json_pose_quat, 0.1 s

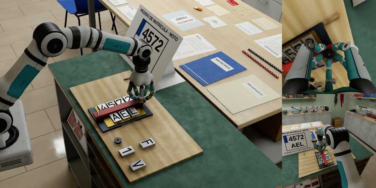R 681 110 919, 0 0 -100, 31 -95 0, 38, tips 0 -27 146, 26 -8 146, 16 22 146, -16 21 146, -25 -9 146. Base. Camera 199 -1145 1990, 28 73 -62, 94 -35 1
{"arm": {"position": [0.681, 0.110, 0.919], "rotation": [0.001, 0.987, 0.158, 0.000], "gripper": 0.038, "thumb": [0.000, -0.027, 0.146], "index": [0.026, -0.008, 0.146], "middle": [0.016, 0.022, 0.146], "ring": [-0.016, 0.021, 0.146], "little": [-0.025, -0.009, 0.146]}, "base": [0.000, 0.000, 0.000]}

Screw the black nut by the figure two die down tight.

{"arm": {"position": [0.682, 0.110, 0.919], "rotation": [0.001, 0.928, 0.372, -0.001], "gripper": 0.039, "thumb": [0.000, -0.028, 0.146], "index": [0.026, -0.008, 0.147], "ring": [-0.016, 0.022, 0.146], "little": [-0.026, -0.009, 0.146]}}
